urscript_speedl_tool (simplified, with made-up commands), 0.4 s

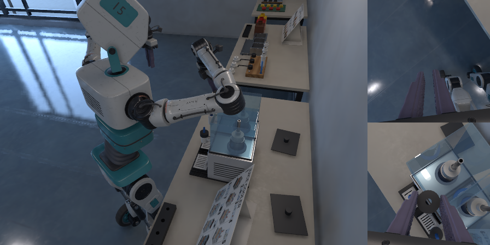R 118 677 1038, 30 94 16, 48 -1 -88, 41. L -240 709 1425, 0 100 0, 65 0 -76, 16. Base. Camera 1809, -4 63 77, 100 6 0

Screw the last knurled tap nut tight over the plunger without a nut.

right: speedl(in_tool([-0.065, -0.109, 0.149, 0.00, 0.00, 0.00]), a=5)
right: rq_move(193)
left: speedl(in_tool([0.000, 0.000, 0.000, 0.00, 0.00, 0.00]), a=5)
left: rq_move(224)
set_base([0.000, 0.000, 0.000])
